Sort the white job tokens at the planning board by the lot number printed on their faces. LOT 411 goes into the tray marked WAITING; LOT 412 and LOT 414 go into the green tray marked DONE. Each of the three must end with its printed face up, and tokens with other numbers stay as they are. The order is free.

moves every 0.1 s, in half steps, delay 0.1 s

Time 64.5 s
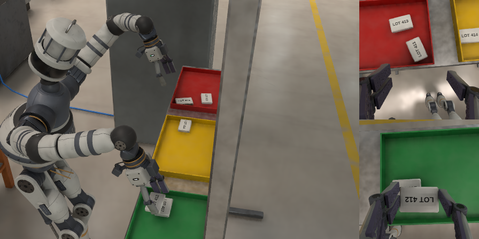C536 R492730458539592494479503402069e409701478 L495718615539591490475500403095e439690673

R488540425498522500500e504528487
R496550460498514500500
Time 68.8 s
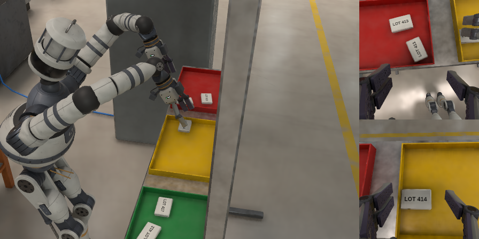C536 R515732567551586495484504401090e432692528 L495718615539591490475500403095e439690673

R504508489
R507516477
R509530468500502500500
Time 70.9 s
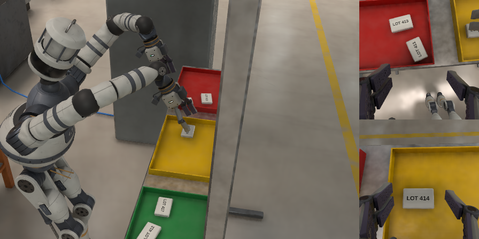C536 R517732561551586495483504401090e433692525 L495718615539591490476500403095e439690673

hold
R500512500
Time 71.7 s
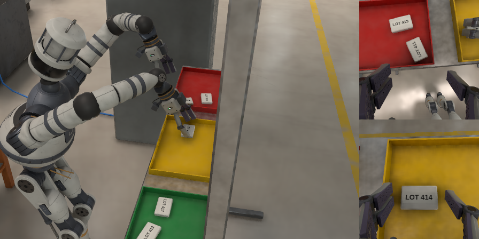C536 R517740561552585495483504401091e434694523 L495718615540591490475500403095e439690673

hold
hold
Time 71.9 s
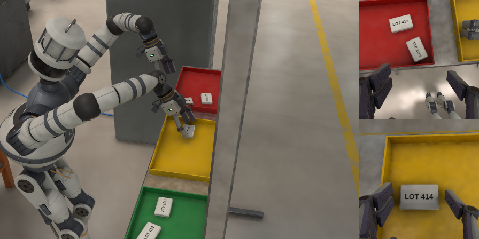C536 R517741561552586495483504401091e434695522 L495718615539591490475500403095e439690673

R500500500500500500468
hold
hold
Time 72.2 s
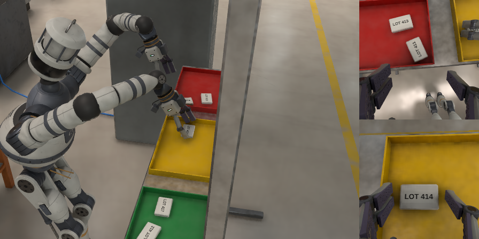C536 R517741561552585495483504401091e434694522 L495718615539591490476500403095e439690673

hold
hold
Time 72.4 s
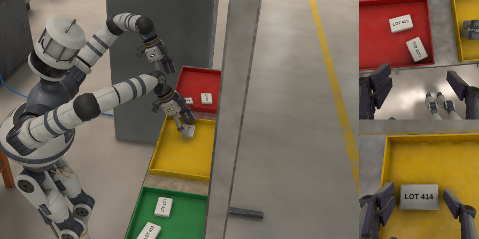C536 R517741561552586495483504401076e434695522 L495718615539591490476500403095e439690673

hold
R500498500
R500488500
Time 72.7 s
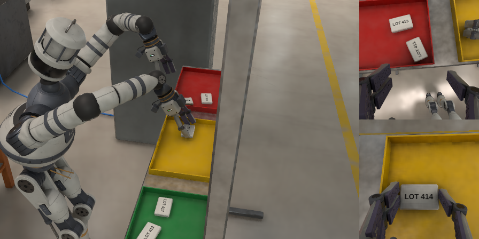C536 R517741561552586495483504401069e434695522 L495718615539591490475500403095e439690673

R500476500
R501460496
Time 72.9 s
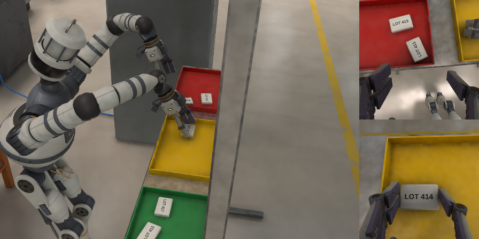C536 R517740561552586495483504401069e434694523 L495718615539591490475500403095e439690673

R501452492
R500456486
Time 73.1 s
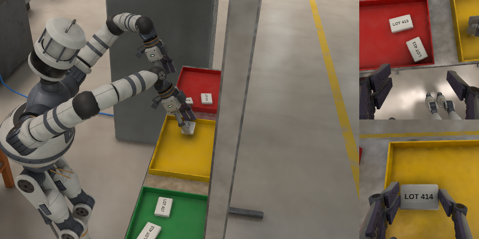C536 R517736561552586495484504401069e433693523 L495718615539591490476500403095e439690673

R500472484
R500486488
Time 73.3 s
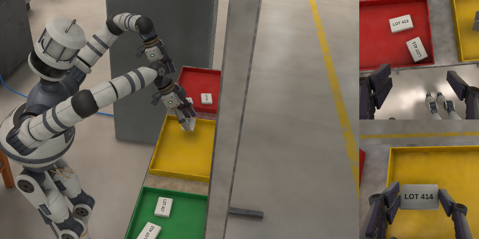C536 R517731559551586495484504401069e432692524 L495718615539591490475500403095e439690673

hold
hold
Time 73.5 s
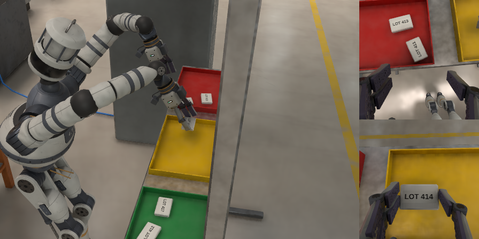C536 R517730558552586495484504401069e432692523 L495718614539591490475500403095e439690673

hold
R500500484
R499500466500502500500
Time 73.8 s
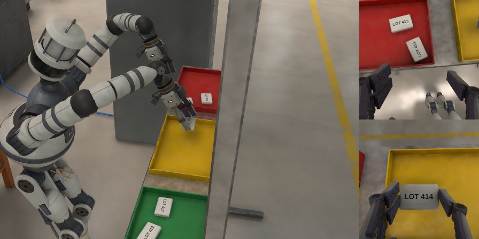C536 R517730558552586495484504401069e432692523 L495718615539591490475500403095e439690673

R498498438e490502451
R497498415500502502500e487504439
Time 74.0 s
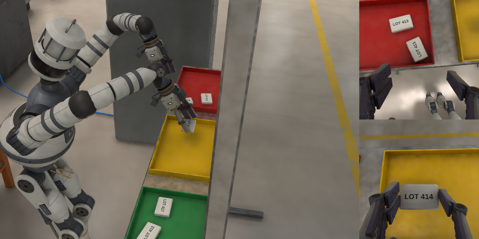C536 R517730554552585495483504402069e431691521 L495718615539591490475500403095e439690673

R496498397500504502500e479504432
R495500387e477506431
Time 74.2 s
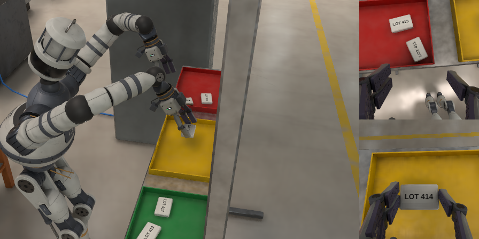C536 R516730544551586495482504402069e430692514 L495718615539591490475500403095e439690673

R494498384500506500500e477510431
R496494381500506500500
